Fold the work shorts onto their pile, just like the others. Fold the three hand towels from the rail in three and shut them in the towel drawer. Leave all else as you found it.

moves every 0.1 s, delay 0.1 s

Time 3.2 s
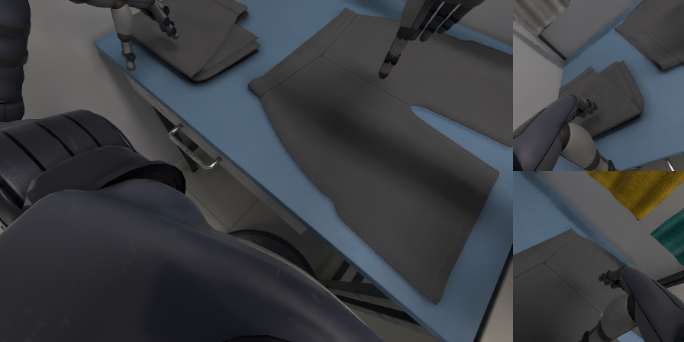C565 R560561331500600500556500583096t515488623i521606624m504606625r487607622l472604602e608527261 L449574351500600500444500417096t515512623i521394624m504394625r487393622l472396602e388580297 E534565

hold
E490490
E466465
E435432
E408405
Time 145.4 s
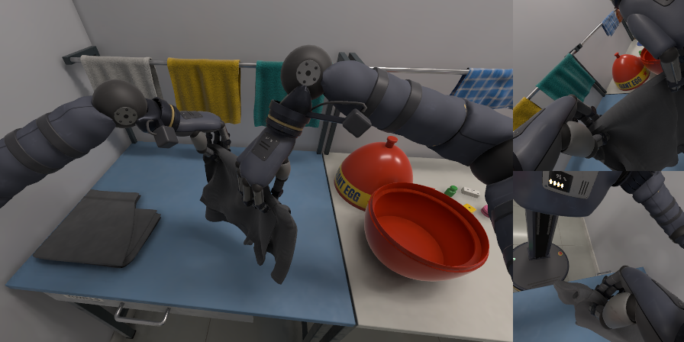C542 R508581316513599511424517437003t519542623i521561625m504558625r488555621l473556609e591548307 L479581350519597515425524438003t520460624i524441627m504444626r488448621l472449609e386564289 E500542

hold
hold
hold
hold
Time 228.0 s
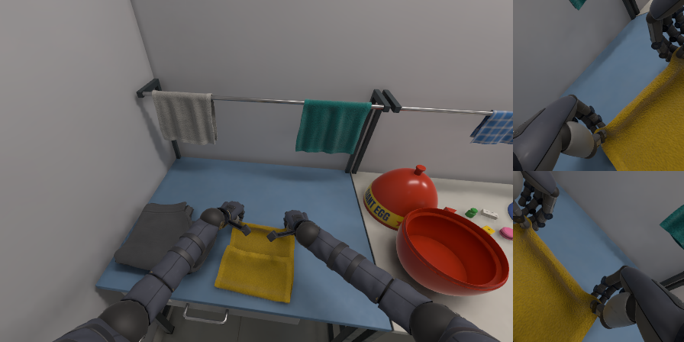C542 R532681365502599516489484598000t518546621i524560626m504559626r487552622l472554609e586622272 L483681374503599516462516409000t517455621i520440626m504443625r488449622l473446609e437626274 E500542

R497481482507500499500 L497481483508501499500e481508478
R497483480507499499500 L497484480508501499500e482507477
R497486479508499499500 L497488478507500499500m500511495e486508474
R497490478508500499500 L497490478507500498500e489509471
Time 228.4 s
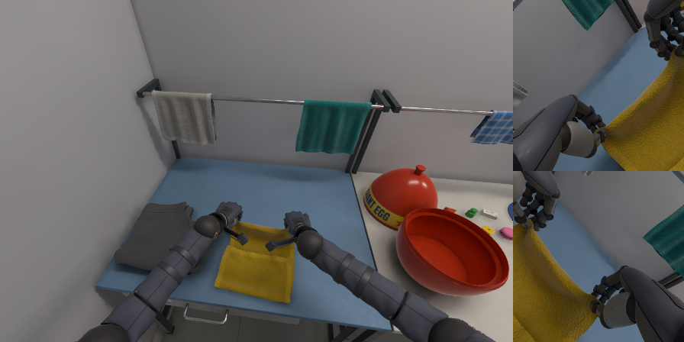C542 R531672358504596527488474596000t518546621i524560626m504559626r487552622l472554609e591623266 L482673367504596527461527412000t518455621i520439626m504443626r488449622l473447609e430630264 E500542

R496493476508500499500 L497492477508501498500
R496494475508499499500 L496494475508501499500i499523491
R496496474508499499500 L496496474508500499500
R496499474508499499500 L496498475508500499500r500501500
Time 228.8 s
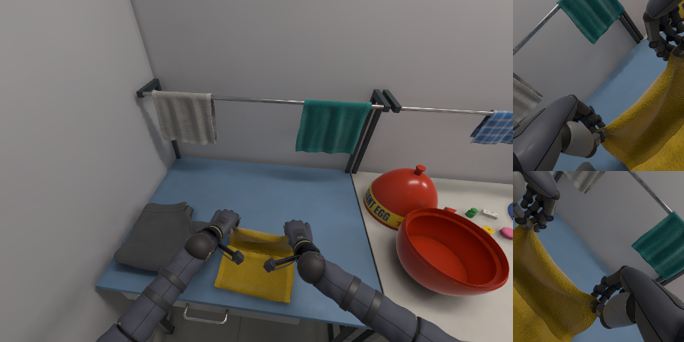C542 R530668348505592539487462592000t518546621i524561626m504559626r487552622l472554609e594626255 L481669357507592538461538416000t517454621i519439626m503444625r488449622l473447609e426634251 E500542

R496503474508499499500 L496503475508501498500
R497507474509500499500 L496507475508501498500
R497510475509500499500e499504475 L497511476509501498500
R496513476508499499500m501487494e498503479 L497513477509500499500
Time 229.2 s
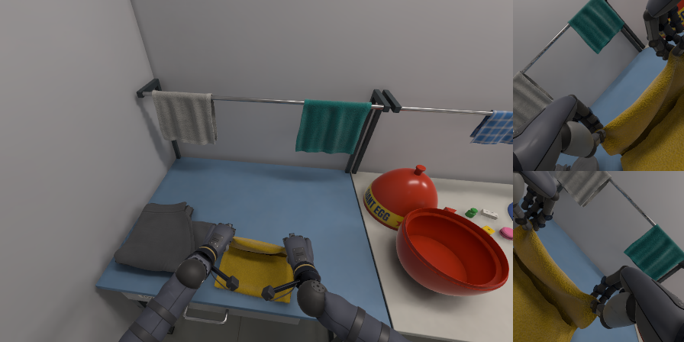C542 R528669337506586550486451586000t518546621i524561626m504559626r487552622l472554609e594629243 L479669346509586549461549422000t516454621i515439626m503444625r488450622l473447609e425636235 E500542

R497515479508499499500e496503481 L497514479508500499500t503476487
R497516481508500499500e495504483 L498515482507501498500i504524491
R498517484508500499500 L497518484507501498500
R498519486507499499500 L497520486507500499500
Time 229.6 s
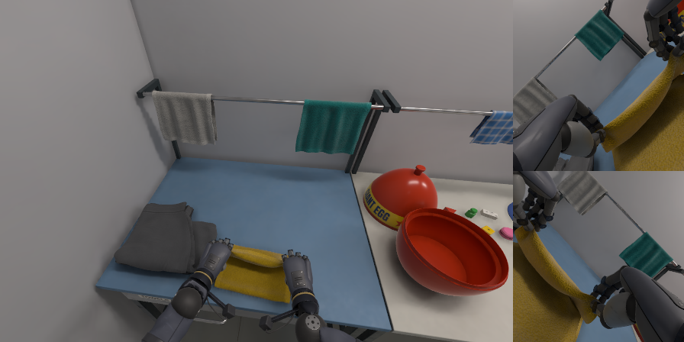C542 R527675328506579561484441579000t518546621i524561626m505559627r487552622l472554609e593630235 L478675338512579560462559429000t516454621i515439626m503444625r488450622l473447609e429636221 E500542

R498519488506499499500 L498519488506500499500l500501500
R499517490506499500500 L500517490505500499500
R499514493505500500500 L500514493504500499500m502510495
R499511496503500499500 L499511496503500500500
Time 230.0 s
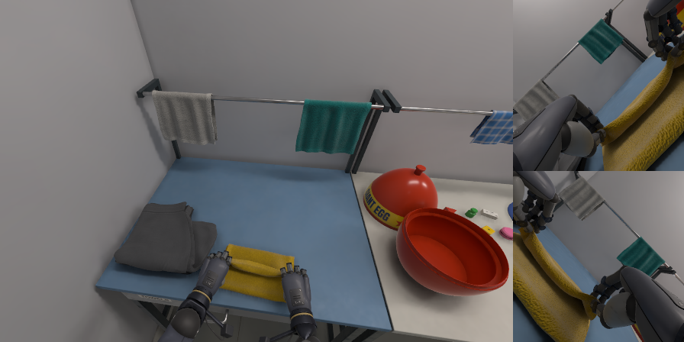C542 R526683322506573568483433572000t518547621i524561626m505559627r487552622l472554609e590632232 L477683332514573567463566435000t516454621i516439626m503444626r488450622l473448610e436636215 E500542

R499507498 L499506498502500500500t503476487
L500502500
hold
hold
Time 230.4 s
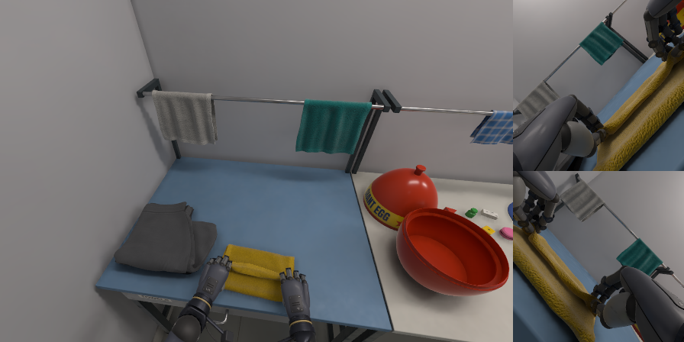C542 R526686321507571570482431571000t518547621i524561626m505559627r487552622l472554609e589632231 L477686331514571570463569438000t517454621i516439626m504444626r488450622l473448609e439636214 E500542

R499498500t501521490i496479492m500488495 L501499500499500500500i504523491
R498497500498500500500t500517492i496482493m500489495 L501497499498500500500t501484492i504520492m501507496r500498500l500498500
R497496499497500501500t499511496i497485495m500492496r500502500l500501500 L502496498497500501500t498499499i502510496m500502498r500494500l500495500
R496496499496500501500t498497500i498493497m500497497r500506500l500506500 L502496498496500501500t495511503i499502498m500494501r500490500l500491500
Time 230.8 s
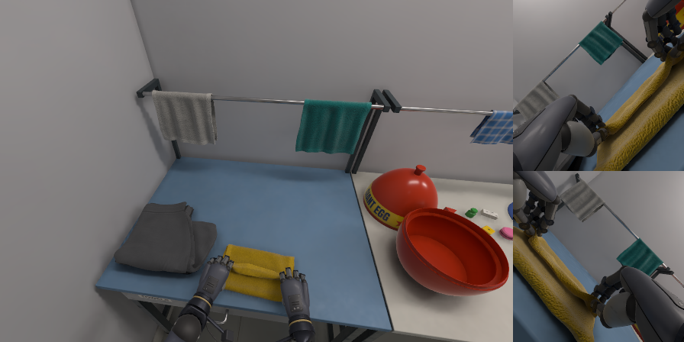C542 R525685321507572569482432571000t518547621i523562627m504559627r487552622l472554609e589632231 L477685331514571569463568437000t521454621i522439627m504447624r488449622l473448609e438636214 E500542

R497496499496500500500t498487503i499499499m500502499r500507499l500509500 L502495498496500501500t494515503i500499498m499491501r500490500l500494500
R498496498496500500500t497486503m500502499r500508500 L501496498495500500500t494516503i500500499m500491501r500494500l500494500
R500497498493500502500t498483503i500505499m500508500r500509500l500507500 L500497499493500499500t497513501i500494500m500492500r500494500l500493500
R501498499490500505500t499492501i500504500m500504500r500506500 L498497500490501499500t500505500m500496500l500493500
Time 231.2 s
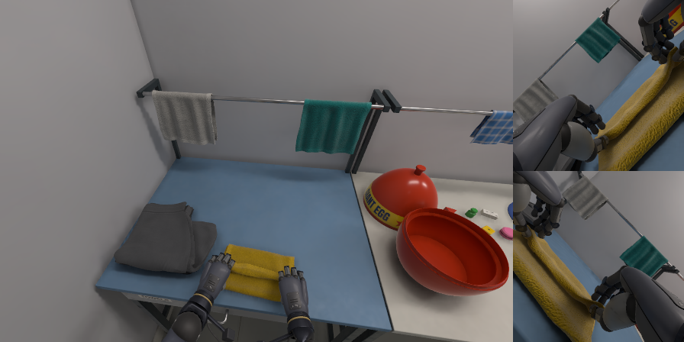C542 R524684321506575566483436575006t516539623i521560626m504559625r487557621l472561609e589632230 L478684330513575564462564433010t516465624i521440625m504440625r488440622l473440609e435636214 E500542

R503498499489500506500t500492500i500507500m500507500r500508500l500508500 L496497500488500498500t501505500i500493500m500495500r500493500l500492500
R504498498488500506500t500498499i500503500m500502500r500504500l500504500 L496498500487500497500l500494500
R503498498488500506500t500494500i500507500m500507500r500507500l500508500 L497498500487500497500t500506500i500494500m500494500r500493500l500493500
R503498499489500505500t500498500i500503500m500503500r500503500l500503500 L497498500487500499500t500503500m500496500r500496500
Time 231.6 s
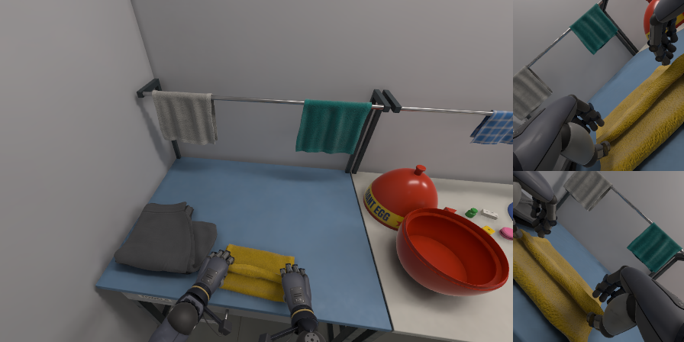C542 R525683319499586551487449585026t515526624i521567625m504567625r487568622l472569610e593630230 L477683329516585550464552422027t515474624i521432625m504433625r488432622l473431609e425635219 E500542

R502498499489500502500t500493500i500508500m500508500r500507500l500508500 L498498499489500501500t500507500i500493500m500493500r500493500l500493500
R501498499490500500500t500497500i500503500m500503500r500503500l500503500 L499498499490500503500t500504500i500496500m500496500r500496500l500496500
R500498500491500499500t500492500i500508500m500507500r500508500l500508500 L500498500491500504500t500507500i500493500m500493500r500493500l500493500
R500499500491500499500t500497500i500503500m500503500r500503500l500503500 L500498500492501503500t500504500i500497500m500497500r500497500l500497500
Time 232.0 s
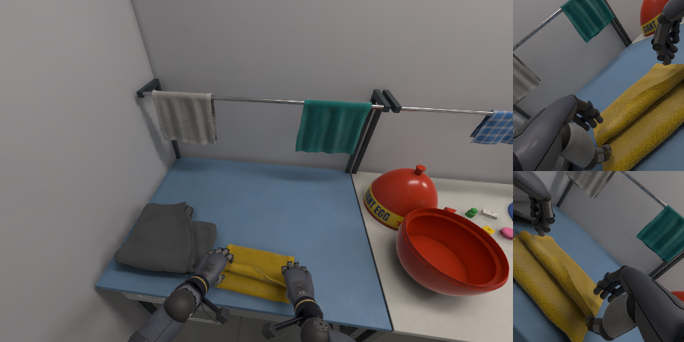C542 R526682318496593537489463592038t515521624i521573625m504574625r487574622l472576610e596629233 L476682329515593534464537415040t515480624i521426625m504426625r488425622l472423610e417633226 E500542

R499498500493500499500t501494500i500506500m500506500r500506500l500506500 L500499500494501502500t500505500i500495500m500495500r500495500l500495500
R499499499495500499500 L500499500496500502500
hold
L500499500499500500500
